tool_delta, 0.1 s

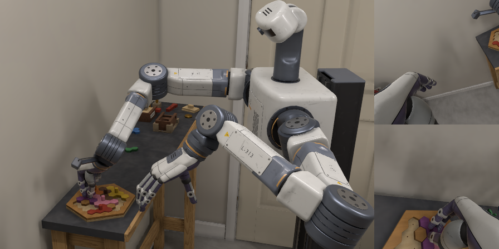R -298 779 1330, -5 100 2, -66 -5 75, 3, tips 16 36 125, 24 53 126, 6 56 126, -10 41 60, -21 40 54. L -33 582 967, 0 100 0, 99 0 11, 96, tips 15 12 123, 21 -106 124, 4 -106 125, -13 -107 122, -28 -104 102. Base. Camera 1672, 1 38 93, 100 -2 0

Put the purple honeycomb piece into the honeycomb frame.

R500500500500499500502t500498500i500502500m500502500r500500500l501500501 L500500500 B500500500
